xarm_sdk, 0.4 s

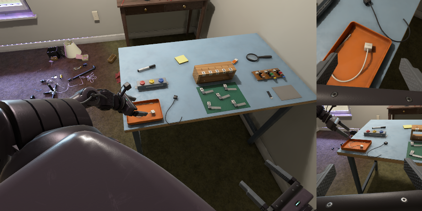R 414 -76 270, 24 94 -23, 97 -25 -2, 110. L 397 461 136, 67 -13 -73, -20 -98 0, 100. Camera 105 51 818, 43 41 -81, 69 -72 0
right.set_servo_cartesian([413.9, -76.0, 269.6, -175.0, -76.6, 70.8])
right.set_gripper_position(850)
left.set_servo_cartesian([396.6, 461.0, 135.6, -179.8, -42.9, -11.5])
left.set_gripper_position(772)

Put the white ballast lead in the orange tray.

right.set_servo_cartesian([414.8, -75.8, 269.4, -175.1, -76.6, 70.9])
left.set_servo_cartesian([392.8, 462.3, 139.7, -179.9, -42.9, -11.5])
left.set_gripper_position(850)
